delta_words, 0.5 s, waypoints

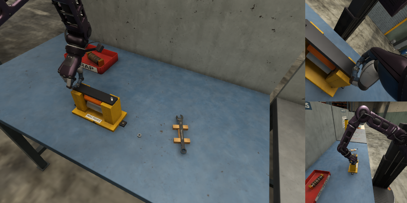R -258 453 495, 0 100 0, -37 0 -93, 3, tips 14 28 90, 15 49 91, 5 37 53, -9 35 48, -18 34 43. Base. Camera 573, 4 72 69, 100 -5 0

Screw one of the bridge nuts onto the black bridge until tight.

R right 1 up 1 away 2 cw 63 close 2t501506498i501495498m500500500r500500500l500501499 B500500500
